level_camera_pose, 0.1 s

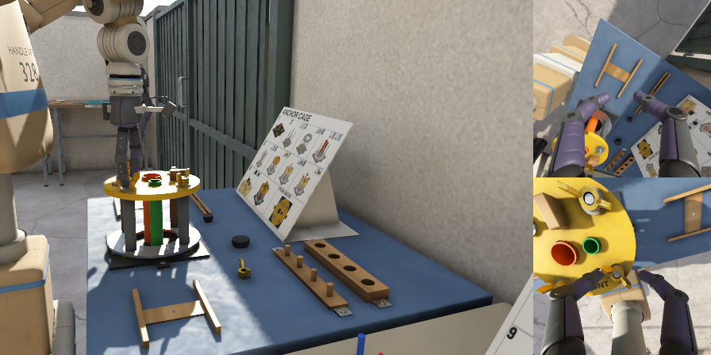R -249 195 771, 0 100 0, 6 0 -100, 50, tips 0 -34 146, 0 32 146. L -342 146 1122, 0 100 0, 59 0 81, 32, tips 0 25 146, 0 -24 147. Base. Camera 367, 1 24 97, 100 -3 0
R438549443500600500506500400050t500500500i500500500 L415536531500600500559500581032t500500500i500500500 B500500500

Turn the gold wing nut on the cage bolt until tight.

R437549443500600500507500400045i500495500 Lt500499500
